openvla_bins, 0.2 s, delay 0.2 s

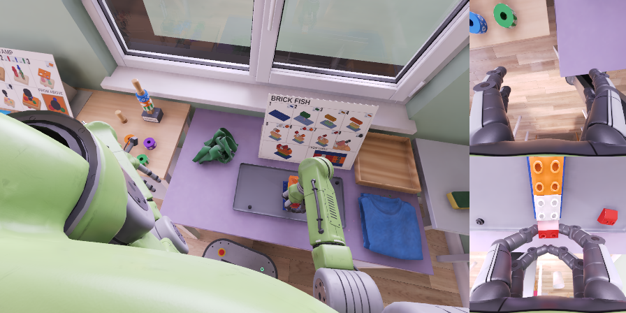R 229 189 812, -1 59 81, 99 10 -6, 25, tips 18 -19 146, 18 22 146, -18 5 141, -18 -6 141. L -344 74 749, 0 47 89, 94 31 -16, 126, tips 18 74 147, 18 -74 147, -18 -74 147, -18 74 147. Base. Camera 895, 0 -47 -89

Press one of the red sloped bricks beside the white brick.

128 129 128 137 128 128 20 128 128 128 128 128 128 128 128 128 128 128 128 128 128 128 128 128 128 255 128 128 128 128 128 128 128 128 128 128 128 128 128 128 128
